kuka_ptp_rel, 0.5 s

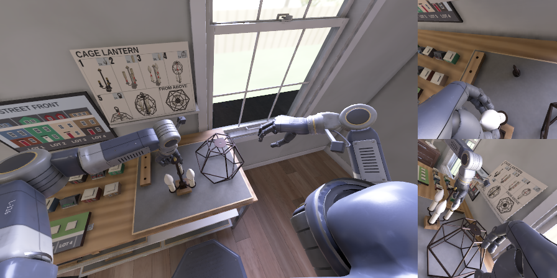R joints 97 57 -60 105 108 -87 -47, 383 -333 313, 22 27 -94, 60 72 35, 36, tips 15 21 124, 23 72 125, 6 72 125, -10 40 66, -21 39 59. L joints 16 82 -93 89 63 -91 127, 485 18 178, -11 -34 -93, -61 -72 34, 28, tips 15 -25 124, 24 -68 125, 6 -68 125, -10 -40 64, -21 -39 57. Torso joints 646. Base. Camera 109 -24 706, 65 -19 -74, -28 -96 0

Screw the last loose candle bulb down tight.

R: PTP_REL {A1 0.06, A2 -0.12, A3 -0.08, A4 -0.10, A5 -0.06, A6 -0.02, A7 -0.18}
R: GRIP(35.4)
L: PTP_REL {A1 6.05, A2 0.90, A3 -0.72, A4 -2.47, A5 8.57, A6 18.84, A7 -63.16}
L: GRIP(13.3)
L: SET_index({index_x -0.3, index_y 3.0, index_z -0.5})
L: SET_middle({middle_x 0.0, middle_y 1.3, middle_z -0.5})
L: SET_ring({ring_x 0.1, ring_y 0.1, ring_z -4.2})
L: SET_little({little_x 0.1, little_y -0.5, little_z -3.9})
